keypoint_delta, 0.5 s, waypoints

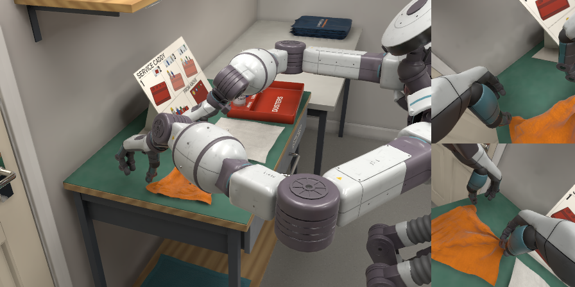R -88 746 1222, 0 100 0, -99 0 15, 0, tips 27 68 148, 29 85 153, 7 49 148. L -246 749 1099, -16 98 10, 84 18 -51, 48, tips 21 -25 153, 30 -93 155, 6 -93 155. Base. Camera 799, -1 51 86, 100 3 0

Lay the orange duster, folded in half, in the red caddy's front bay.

R501500500500499500500499500t500522487i500482495m500500499 L590467471539492475527515476t500502500m500501500 B500500500
